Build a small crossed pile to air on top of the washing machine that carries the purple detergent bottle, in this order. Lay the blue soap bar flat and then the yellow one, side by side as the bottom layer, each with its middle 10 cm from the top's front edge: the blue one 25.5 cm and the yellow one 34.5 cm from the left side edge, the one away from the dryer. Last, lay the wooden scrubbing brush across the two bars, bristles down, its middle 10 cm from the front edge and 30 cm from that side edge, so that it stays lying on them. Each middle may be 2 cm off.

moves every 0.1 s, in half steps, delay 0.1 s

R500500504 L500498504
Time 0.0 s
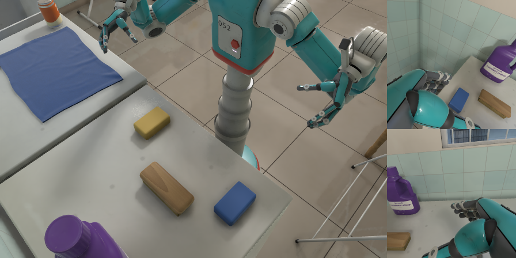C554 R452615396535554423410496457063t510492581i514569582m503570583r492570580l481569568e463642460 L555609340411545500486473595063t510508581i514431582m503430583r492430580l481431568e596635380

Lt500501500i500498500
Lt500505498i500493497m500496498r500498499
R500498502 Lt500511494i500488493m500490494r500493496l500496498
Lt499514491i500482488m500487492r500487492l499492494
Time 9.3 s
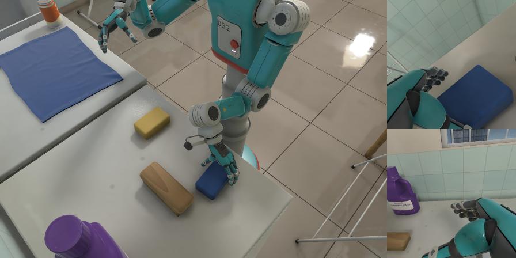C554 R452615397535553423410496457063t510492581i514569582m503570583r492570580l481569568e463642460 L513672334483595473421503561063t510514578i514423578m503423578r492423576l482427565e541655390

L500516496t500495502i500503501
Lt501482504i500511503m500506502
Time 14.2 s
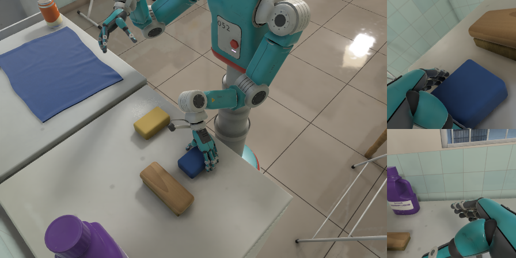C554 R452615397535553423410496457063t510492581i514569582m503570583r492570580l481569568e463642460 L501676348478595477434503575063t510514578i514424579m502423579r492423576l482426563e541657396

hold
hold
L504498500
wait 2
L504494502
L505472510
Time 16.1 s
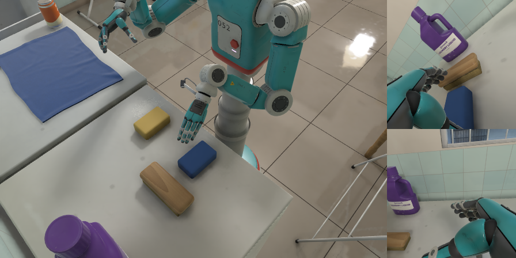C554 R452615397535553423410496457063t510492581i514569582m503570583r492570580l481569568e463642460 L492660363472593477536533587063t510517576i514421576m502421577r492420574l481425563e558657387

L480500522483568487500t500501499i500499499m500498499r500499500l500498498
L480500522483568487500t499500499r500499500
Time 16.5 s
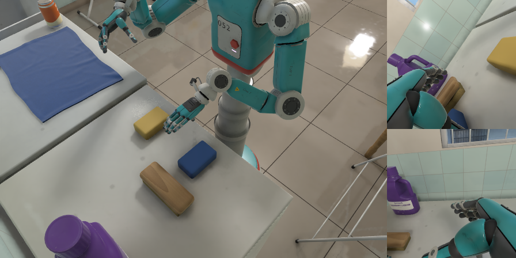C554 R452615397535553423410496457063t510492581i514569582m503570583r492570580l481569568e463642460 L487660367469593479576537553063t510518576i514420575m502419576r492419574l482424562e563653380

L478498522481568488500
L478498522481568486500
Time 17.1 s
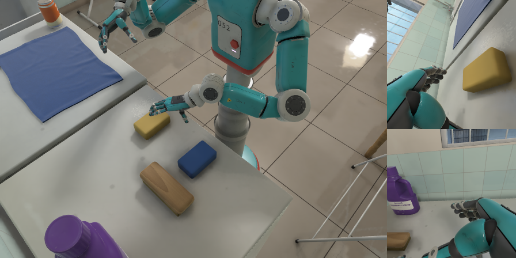C554 R452615396535553423410496457063t510492581i514569582m503570583r492570580l481569568e463642460 L480661374469593483593527477063t510519575i514419575m502419576r492419574l482423562e559641367

L470500531483566487500
L468504531487550489500
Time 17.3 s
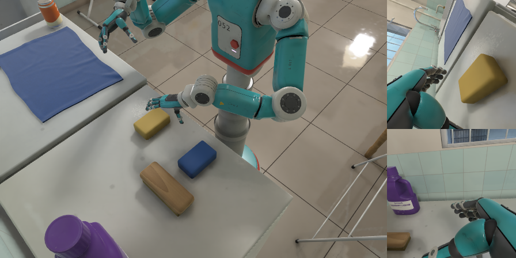C554 R452615396535554423410496457063t510492581i514569582m503570583r492570580l481569568e463642460 L477661376469594484586521453063t510519575i514419575m502419576r492419574l481423561e555637364

L468508529492530495500
L480506520496514498500
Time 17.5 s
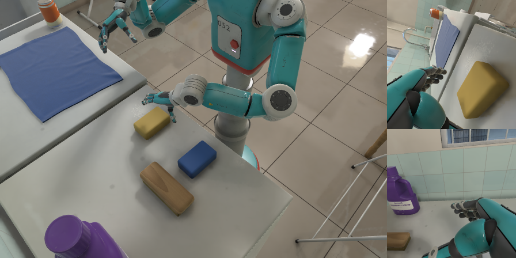C554 R452615396535553423410496457063t510492581i514569582m503570583r492570580l481569568e463642460 L473661379470594486575514436063t510519575i514419575m502419576r492419574l481423561e548634364

hold
hold
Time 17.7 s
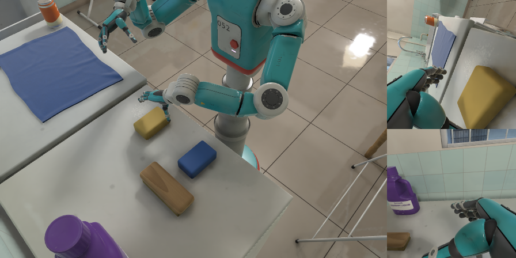C554 R452615397535553423410496457063t510492581i514569582m503570583r492570580l481569568e463642460 L470662382470594486572512431063t510519575i514419575m502419576r492419574l481422561e545635365

hold
L498516500500500500500
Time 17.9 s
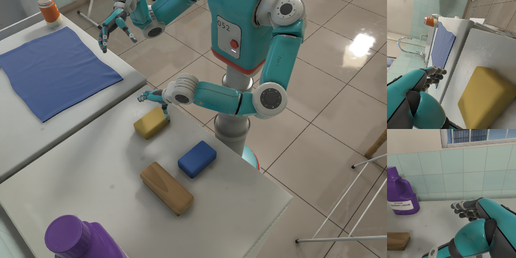C554 R452615397535553423410496457063t510492581i514569582m503570583r492570580l481569568e463642460 L470662382470594486571512431063t510519575i514419575m502419576r492419574l481422561e545635365

L492534499t500497502i500503502m500503502r500502501l500501501
L490542497t500492504m500502501
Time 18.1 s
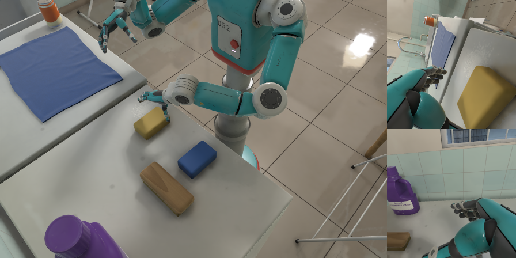C554 R452615397535553423410496457063t510492581i514569582m503570583r492570580l481569568e463642460 L470664382470594486571512431063t510519575i514419575m502419576r492419574l481422561e544635366

L490544497500502500500t500499501i500503502m500504503r500505503l500504503
L490540497t500497501i500503502m500504503
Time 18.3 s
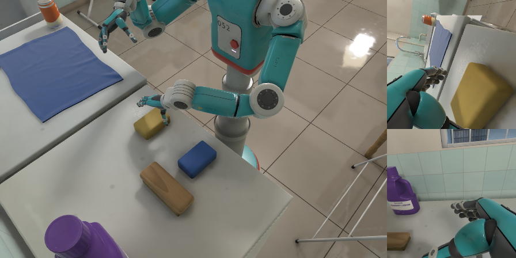C554 R452615397535553423410496457063t510492581i514569582m503570583r492570580l481569568e463642460 L468668381470594486571512431063t510516576i514422576m502421577r492420575l481423561e543637367

L492532497t500499501i500503503r500503502
L498518498
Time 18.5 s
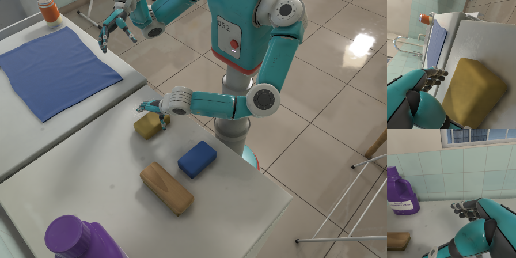C554 R452615397535553423410496457063t510492581i514569582m503570583r492570580l481569568e463642460 L467673381470594486571512430063t510515577i514423577m502423579r492423576l482427564e542638369

Lt500494502i500503501m500503501
Lt500481504i500510502m500507501
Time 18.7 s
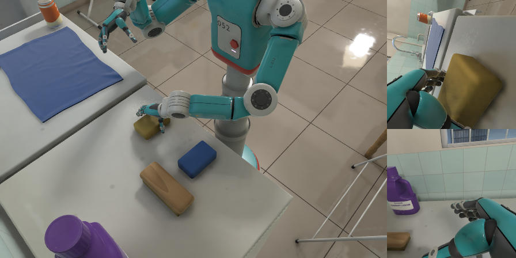C554 R452615397535553423410496457063t510492581i514569582m503570583r492570580l481569568e463642460 L466675380470594486571512430063t510514578i514424579m502424580r492424577l482428565e541639370

Lt501477504i500512503m500509502r500507503l500504503
Lt501470501i499516503m500511502
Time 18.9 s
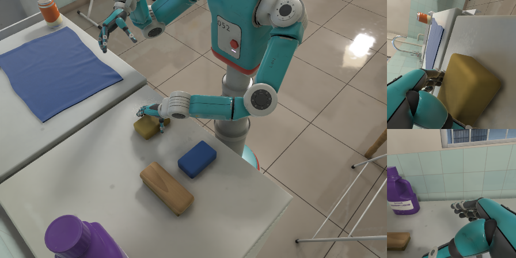C554 R452615397535553423410496457063t510492581i514569582m503570583r492570580l481569568e463642460 L466675380470594486571512430063t510507580i514428580m502427581r492424577l482428565e541639370

Lt502469497i499517502m500509501
Li499517502
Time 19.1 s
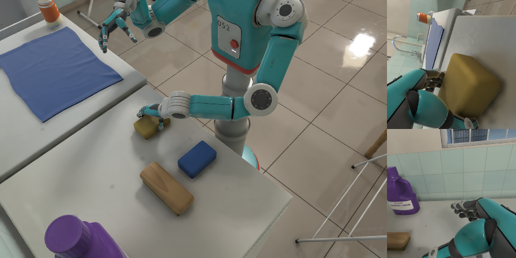C554 R452615397535553423410496457063t510492581i514569582m503570583r492570580l481569568e463642460 L466675380470594486571512430058t510500582i514432581m502433582r492429580l482431567e541639370

Lt503462494i499524503m500513500r500507500l500505503
Lm500514500r500507500
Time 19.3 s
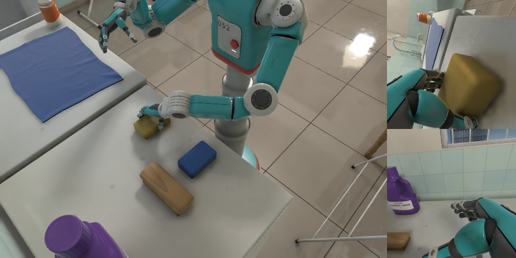C554 R452615397535553423410496457063t510492581i514569582m503570583r492570580l481569568e463642460 L466675380470594486571512430056t509499582i514433581m502433582r492431580l482432568e541639370

Lt503461494i500525503r500506501
Lm501511500r500505501l500502501
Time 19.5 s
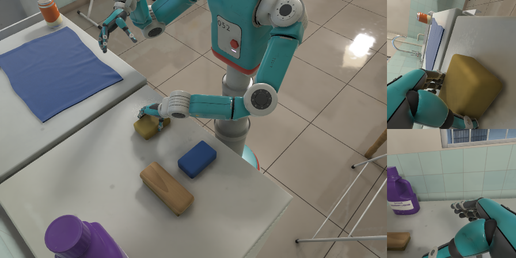C554 R452615397535553423410496457063t510492581i514569582m503570583r492570580l481569568e463642460 L466675380470594486571512430057t509501583i513432582m502435582r492434580l482437570e541639370

hold
hold
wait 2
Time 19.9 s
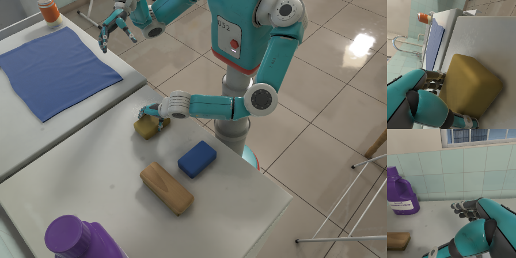C554 R452615397535553423410496457063t510492581i514569582m503570583r492570580l481569568e463642460 L466675380470594486571512430058t510500583i514431582m503434583r492433580l482438571e541639370

hold
L508480495
L519462486
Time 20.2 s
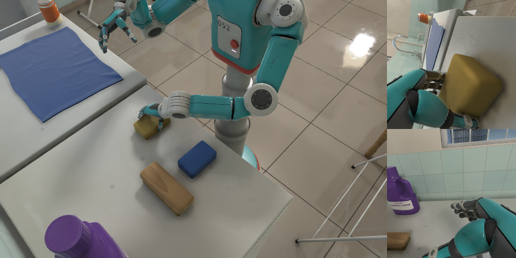C554 R452615397535553423410496457063t510492581i514569582m503570583r492570580l481569568e463642460 L467675380470594486571512430058t510500583i514431582m503434583r492433580l482438571e541639370

L540458469
L560468451500498500500
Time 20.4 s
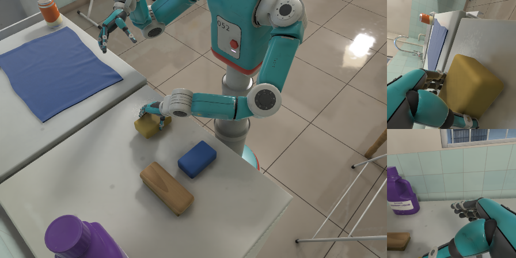C554 R452615397535553423410496457063t510492581i514569582m503570583r492570580l481569568e463642460 L469670378470594486571512430058t510500583i514431582m503434583r492433580l482438571e543637368

L567484442
L566502444500498500500
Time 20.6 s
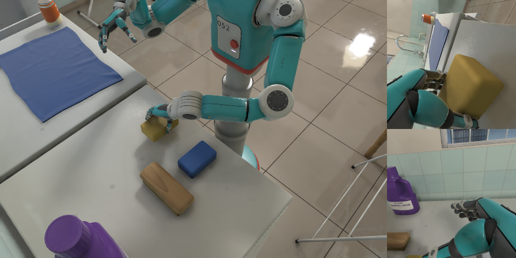C554 R452615397535553423410496457063t510492581i514569582m503570583r492570580l481569568e463642460 L475668372470594486571512431058t510500583i514431582m503434583r492433580l482438571e549636365

L551516458
L532522475e518498497
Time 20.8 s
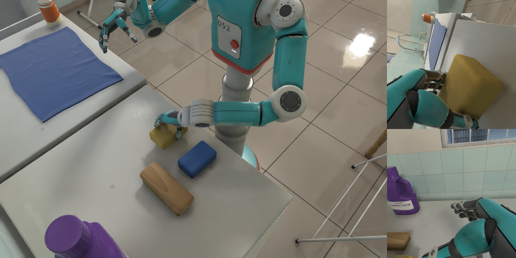C554 R452615396535554423410496457063t510492581i514569582m503570583r492570580l481569568e463642460 L482669366470594486572512431058t510500583i514431582m503434583r492433580l482438571e555635363

L513514491
L504504500
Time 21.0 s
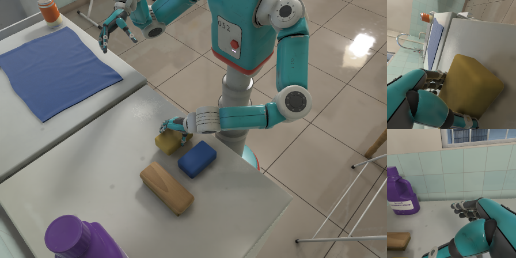C554 R452615396535554423410496457063t510492581i514569582m503570583r492570580l481569568e463642460 L484671364470594486572512431058t510500583i514431582m503434583r492433580l482438571e558635363

hold
hold
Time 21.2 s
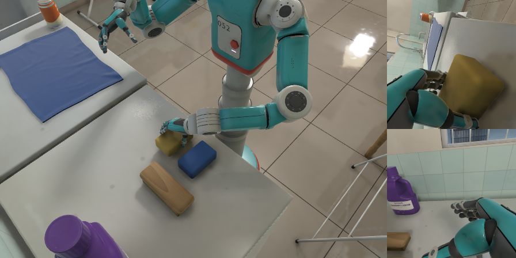C554 R452615396535554423410496457063t510492581i514569582m503570583r492570580l481569568e463642460 L484672364471594486572512432058t510500583i514431582m503434583r492433580l482438571e558635363

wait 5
L502506504
L502514504
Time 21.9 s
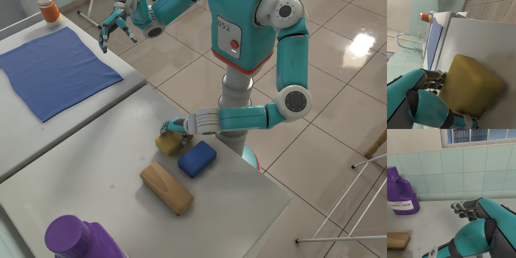C554 R452615396535554423410496457063t510492581i514569582m503570583r492570580l481569568e463642460 L484672364470594486572512432058t510500583i514431582m503434583r492433580l482438571e558635363

L502514504
L502512502t502470498i499520503m500509500r501504501
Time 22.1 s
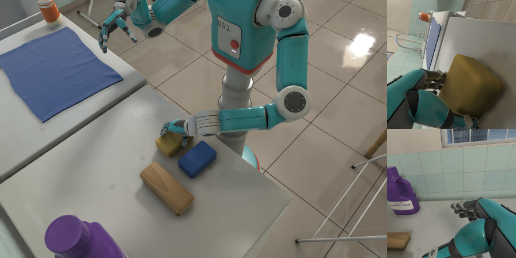C554 R452615396535554423410496457063t510492581i514569582m503570583r492570580l481569568e463642460 L485674364471595486572512432058t510500583i514431582m503434583r492433580l482438571e558635363

L502506502t500490501i499507502m500503500r500501500
Lt500501500i500499500m500499500r500499500l500499500
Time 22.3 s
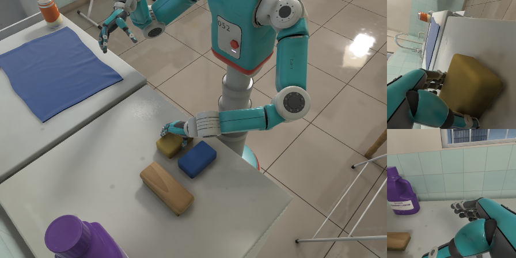C554 R452615396535554423410496457063t510492581i514569582m503570583r492570580l481569568e463642460 L484675364470594486572512432059t510501583i514430582m503434583r492433580l482438571e558636364

Lt500503500i501498499m500497500r500497500l500497499
Lt500504499i501497498m500495499r500495499l500496498
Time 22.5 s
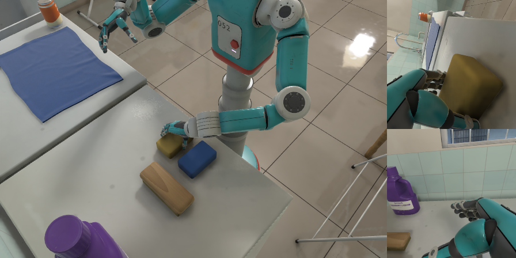C554 R452615396535554423410496457063t510492581i514569582m503570583r492570580l481569568e463642460 L485675364470594486572512432063t510504582i514427581m503433583r492432580l482437571e558636364

Lt500509496i500494495m500490496r500491496l500489493
Lt500510495i500493494
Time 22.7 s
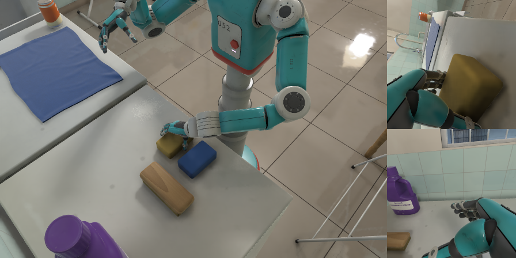C554 R452615396535554423410496457063t510492581i514569582m503570583r492570580l481569568e463642460 L485675364470594486572512432063t510507581i514425580m502430582r492429580l482435569e558636364

Lt500508495i500492493m500495498
Lt500503498i500499497l499496497
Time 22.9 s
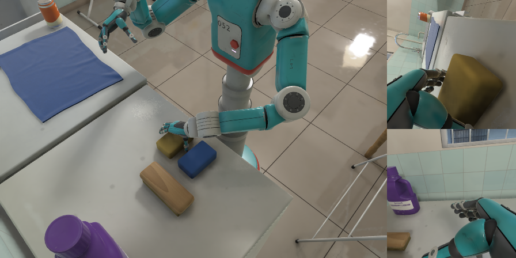C554 R452615396535553423410496457063t510492581i514569582m503570583r492570580l481569568e463642460 L485675364471594486572512432063t510514578i514421577m502424579r492424577l483429566e558636364

Lt501500500i500504502l499496497
Lt501499501i500505504l499497498
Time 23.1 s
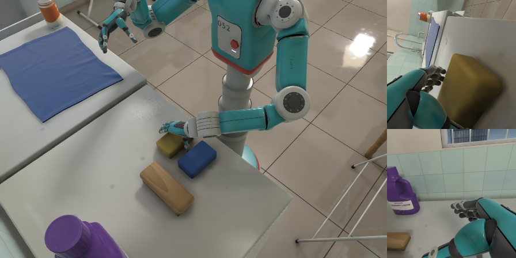C554 R452615396535553423410496457063t510492581i514569582m503570583r492570580l481569568e463642460 L485675364471594486572512432063t510515577i514419574m502423579r492423576l482427565e558636364

hold
Lt499499500
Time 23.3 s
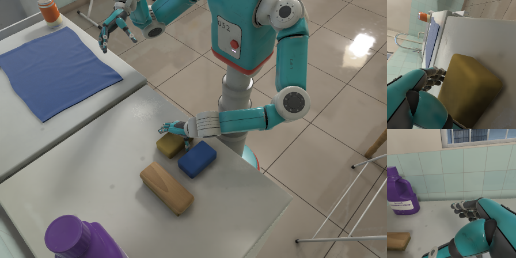C554 R452615396535553423410496457063t510492581i514569582m503570583r492570580l481569568e463642460 L485675364471594486572512432063t511515578i514423577m502423579r492423576l482425563e558636364

hold
Lt499500500
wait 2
L510472505
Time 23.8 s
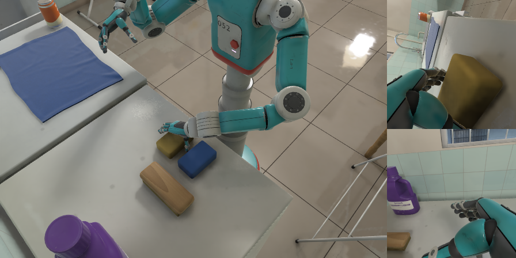C554 R452615396535554423410496457063t510492581i514569582m503570583r492570580l481569568e463642460 L485675364471594486572512432063t510514578i514424578m502423579r492423576l481425563e558636364

L519444506502496502500t500501500i500499500m500499499r500499499
L522426498510480503500
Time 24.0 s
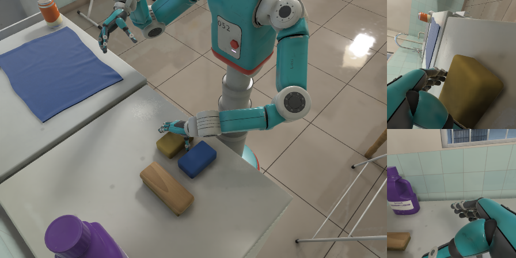C554 R452615396535554423410496457063t510492581i514569582m503570583r492570580l481569568e463642460 L485673364471594486572512432063t510514578i514424578m502423579r492423576l481425563e559635363

L523422484518460502500t500502499i500498499m500498499r500498499l500499499
L517436468524446504500i500499499m500499499
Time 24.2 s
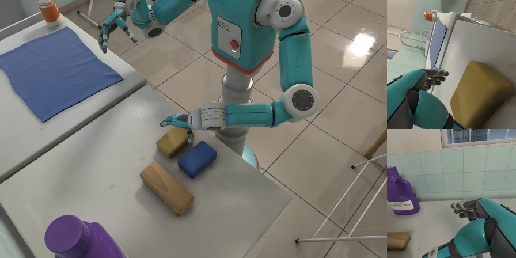C554 R452615396535553423410496457063t510492581i514569582m503570583r492570580l481569568e463642460 L487665364470595487576515436063t510515578i514423578m502423579r492422576l481425563e563632362

L510454455529438506500t498502498i500498498m500498498r500498499l500498498
L505472443529436506500t500502499
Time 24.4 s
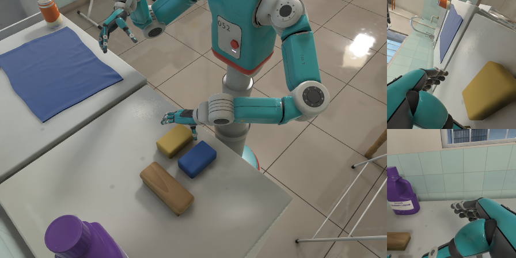C554 R452615396535553423410496457063t510492581i514569582m503570583r492570580l481569568e463642460 L489658361471595489586521454063t510516577i514422577m502422578r492421575l482425563e566630361

L501484440528436504500t500502498i500498498m500498498r500498498
L499492438530436503500t501502499l499498498
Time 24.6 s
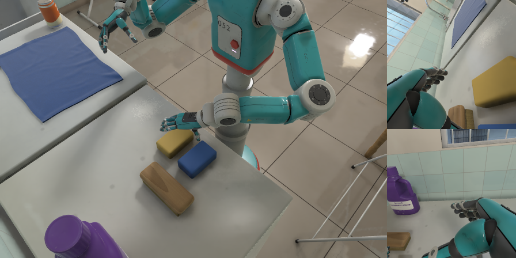C554 R452615396535554423410496457063t510492581i514569582m503570583r492570580l481569568e463642460 L490655355472596493594526478063t509517576i514421576m502421577r492420575l482424562e568628361

L497496438531436505500r500499499l499498498
L495500438529436506500m500499500
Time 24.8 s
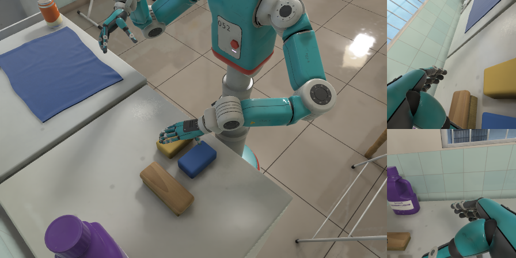C554 R452615396535554423410496457063t510492581i514569582m503570583r492570580l481569568e463642460 L490654348472596497596528504063t510518575i514420575m502420576r492419574l482424562e568628361

L495502436529436506500
L495508434529436506500l500498498
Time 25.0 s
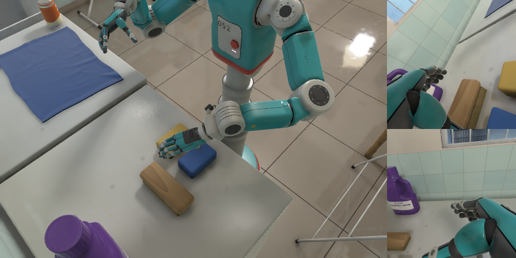C554 R452615396535554423410496457063t510492581i514569582m503570583r492570580l481569568e463642460 L489654341470595501591528529063t510519575i514420575m502419576r492419573l481424562e567629361

L493512434526440504500
L490520447518460502500
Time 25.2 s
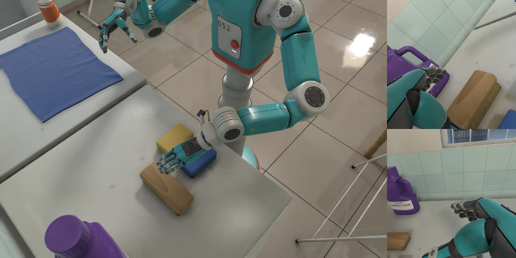C554 R452615396535554423410496457063t510492581i514569582m503570583r492570580l481569568e463642460 L488655334467594504581526553063t510519575i514420575m502419576r492419573l481423561e564630361

L487526463508480501500
L493518483502492500500
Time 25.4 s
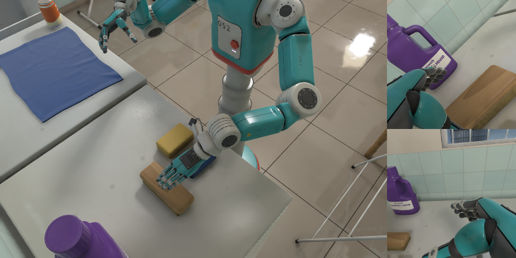C554 R452615396535554423410496457063t510492581i514569582m503570583r492570580l481569568e463642460 L487657327466594506571522567063t510519575i514420575m502419576r492419573l481422561e560631361

L498506496
hold
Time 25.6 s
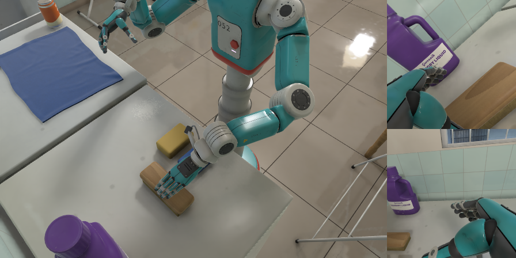C554 R452615396535554423410496457063t510492581i514569582m503570583r492570580l481569568e463642460 L486660325466594506569521570063t510519575i514420575m502419576r492419573l481422561e557632361

hold
L495514506
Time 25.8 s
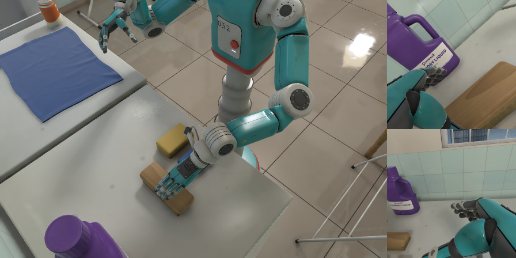C554 R452615396535554423410496457063t510492581i514569582m503570583r492570580l481569568e463642460 L485660324466594506569521570063t510519575i514420575m502419576r492419573l481422561e557632361

L489530507t500497501i500503502m500503502r500503502l500501501
L487540507500500502500t500491504m500503501
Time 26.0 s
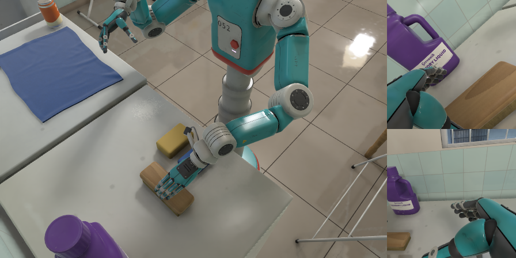C554 R452615396535554423410496457063t510492581i514569582m503570583r492570580l481569568e463642460 L485661325466594506569521570063t510519575i514420575m502419576r492419573l481422561e556632362

L485544507t500498501i500503502m500504503r500503503l500504503
L487540507t500498502i500503503m500504503r500504503
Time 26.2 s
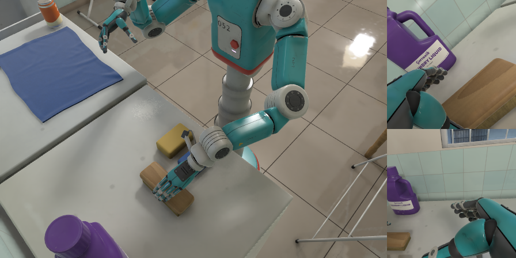C554 R452615396535554423410496457063t510492581i514569582m503570583r492570580l481569568e463642460 L483666325465594506569521570063t510516577i514422576m502421577r492421575l481423561e554634363

L490532505i500503502
L496516504t500498501
